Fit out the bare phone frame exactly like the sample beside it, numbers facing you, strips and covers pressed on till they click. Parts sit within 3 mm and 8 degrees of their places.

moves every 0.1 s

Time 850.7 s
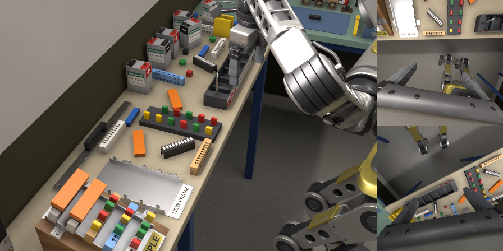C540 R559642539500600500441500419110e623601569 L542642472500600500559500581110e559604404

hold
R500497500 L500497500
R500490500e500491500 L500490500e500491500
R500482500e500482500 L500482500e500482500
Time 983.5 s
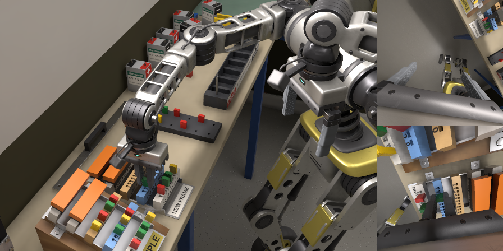C540 R480701439500600501407500537022e514640502 L558628401500600500470500595110e623590375

hold
hold
hold
R500493500
R500480501
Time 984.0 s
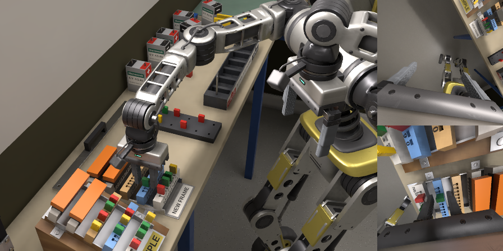C540 R480700439500600501407500537032e514640502 L558628400500600500470500595110e623590375

R501475513
R502482533
R502491549
R503495556
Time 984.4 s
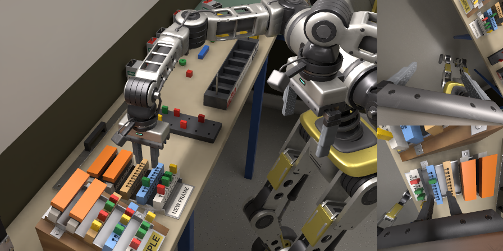C540 R481692451500600500407500537032e507635518 L558628401500600500470500595110e623590375

R504498558
R503499559
R503500560
R503501559
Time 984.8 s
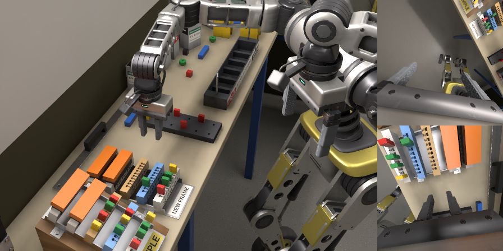C540 R482691476500600500407500537032e505633544 L558628400500600500470500595110e623590375

R503503559
R503504559500500500500
R503507556
R503512550
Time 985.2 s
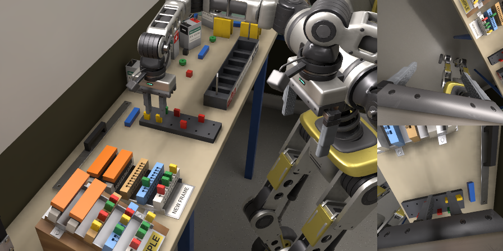C540 R484693501499600500407499538032e512635568 L558628401500600500470500595110e623590375

R503517538500500499500e516505532
R501521521e508505514
R500519507
R500511501
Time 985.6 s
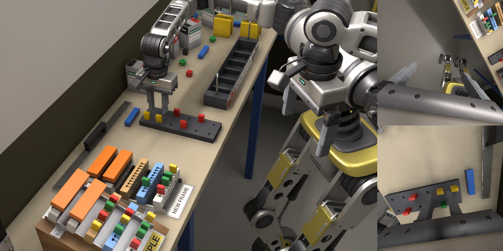C540 R485701512500600500407500537032e516637576 L558628401500600500470500595110e623590375

hold
hold
hold
hold
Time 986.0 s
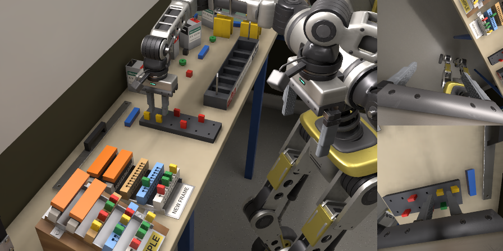C540 R485702512500600500407500537032e516637576 L558628400500600500470500595110e623590375

R500508500
R500517500
R500518500
R500513500
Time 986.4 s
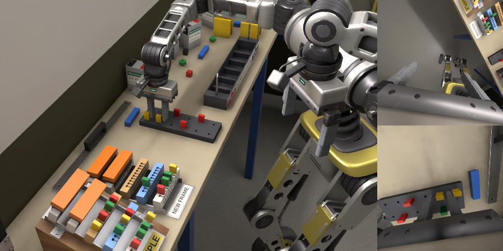C540 R485708512500600500407500538032e516639576 L558628401500600500470500595110e623590375

R500507500
hold
hold
hold
R500500499500500500468
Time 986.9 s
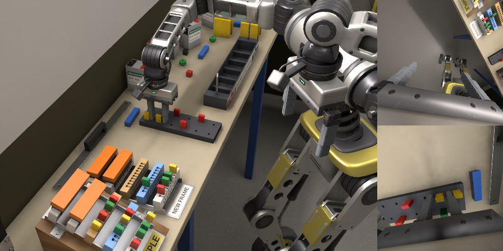C540 R485709512500600500407500538031e516640576 L558628400500600500470500595110e623590375

hold
R500500500
hold
R500491500
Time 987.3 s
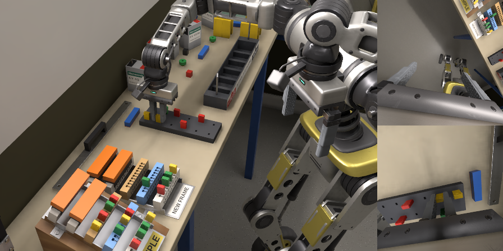C540 R485709511500600500407500538017e516640575 L558628401500600500470500595110e623590375

R500477499
R500465488
R500460470
R499466453
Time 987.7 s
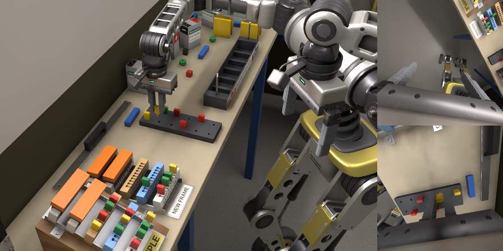C540 R485694503500600499407500537017e513636572 L558628401500600500470500595110e623590375

R498478441e480487448
R498489436
R499496434
R499500434
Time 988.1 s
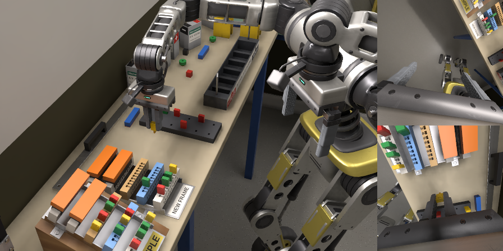C540 R484689475501600500407501537017e506632547 L558628401500600500470500595110e623589375

R498501434
R498503437
R498505442
R498510456
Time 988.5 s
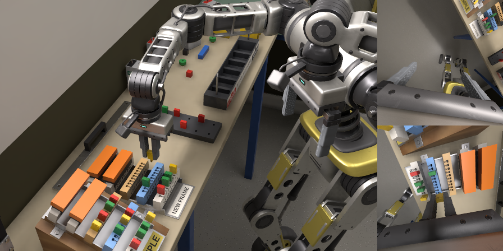C540 R483691449501600500407501538017e507634520 L558628400500600500470500595110e623589375

R499516476
R498517491
hold
hold
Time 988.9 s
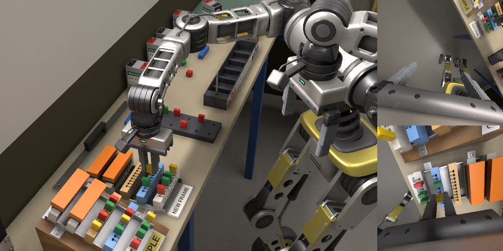C540 R482696445500600500407500538017e509637512 L558628400500600500470500595110e623589375

hold
R500500500
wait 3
R500503501501500500500
R500507501502500500500
R500509500
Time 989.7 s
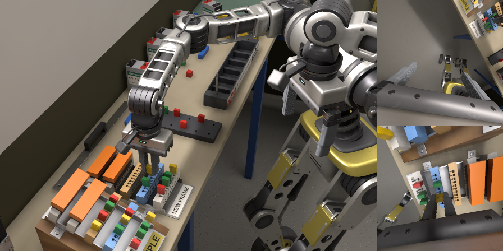C540 R482696445500600501407500538017e509637512 L558628401500600500470500595110e623589375

R500509499
R500510500
R500513500
R500516500
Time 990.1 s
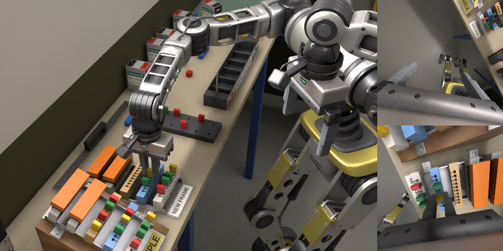C540 R483700445500600501407499538017e510639511 L558628401500600500470500595110e623589375

R500516500
R500517500
hold
R500508500
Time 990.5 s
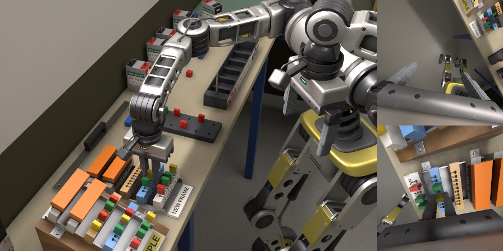C540 R483701445500600501407499538017e510639511 L558628401500600500470500595110e623589375

R500502500
R500501500
hold
hold
hold
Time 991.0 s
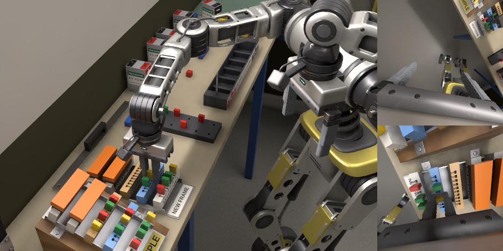C540 R483701445500600501407499538017e509639511 L558628401500600500470500595110e623590375

R500501500500500500515
hold
hold
hold
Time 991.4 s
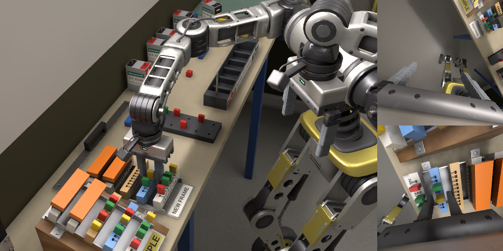C540 R483701445500600502407499537032e509639511 L558628400500600500470500595110e623589375

R500497500
R500486501
R502475504
R510477520
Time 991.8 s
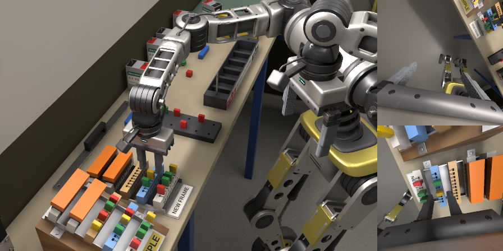C540 R483696446500600501407499537032e509636513 L558628400500600500470500595110e623589375

R519487538
R524494549
R527496552
R528498553500500499500
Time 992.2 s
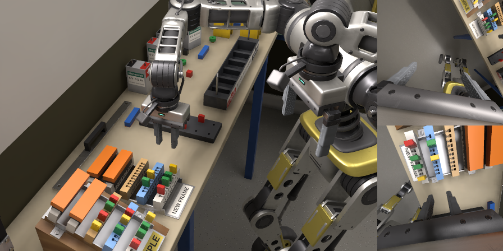C540 R494691467499600501407499537032e505633535 L558628400500600500470500595110e623590375

R527500554e503496556
R527501555e508496556
R528501554
R528503554500500499500
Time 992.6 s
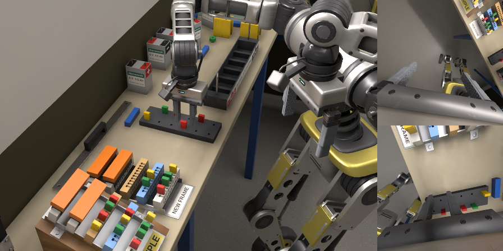C540 R506692490499600500407499537032e508632559 L558628400500600500470500595110e623590375

R527505553
R525510549
R522515542
R514519528
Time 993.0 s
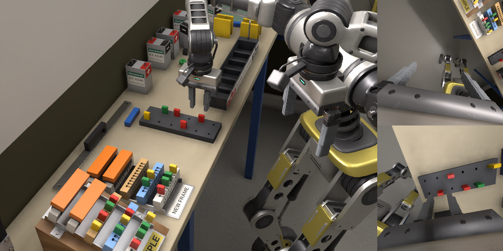C540 R516696509500600500407500538032e518635580 L558628401500600500470500595110e623590375

R507521513
R502516503
hold
hold
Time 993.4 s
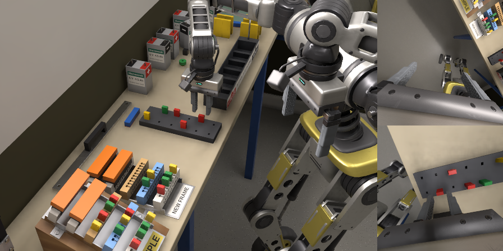C540 R517701511500600500407500537032e520638582 L558628400500600500470500595110e623590375

hold
R500500500
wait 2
R500509500
R499518499
R499518499
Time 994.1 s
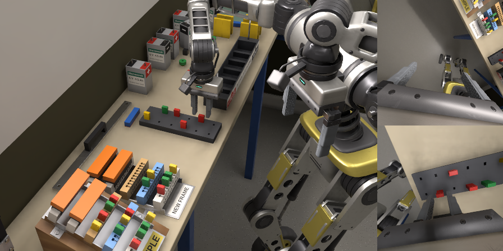C540 R517705511500600501407500538032e520639582 L558628401500600500470500595110e623590375

R500513500
R501507500e499499499
hold
hold
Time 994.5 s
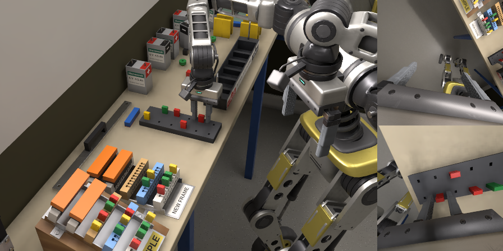C540 R517709511500600501407500538032e519640581 L558628401500600500470500595110e623590375

R500500500
R500500500499500501468
hold
R500500500500500500500
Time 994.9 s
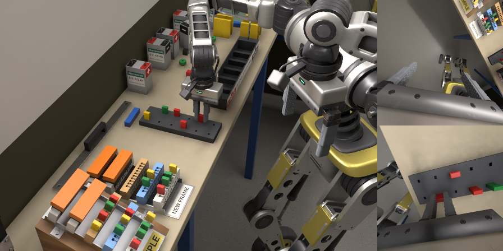C540 R517709511499600500407500537017e520640582 L558628401500600500470500595110e623590375

hold
R500498500
R500486500
R498473498
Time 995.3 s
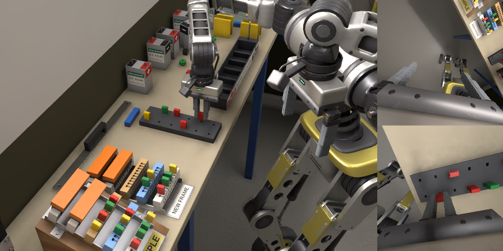C540 R517705511500600500407500538017e520639582 L558628401500600500470500595110e623590375

R493465486
R486463472
R479471460
R476482453
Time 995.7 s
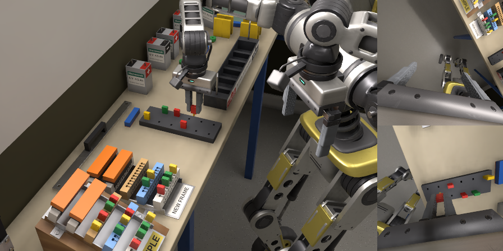C540 R510691498500600500407500538017e514633572 L558628400500600500470500595110e623590375

R474491450
R473496448e484495449
R473499448e488496448
R473500448
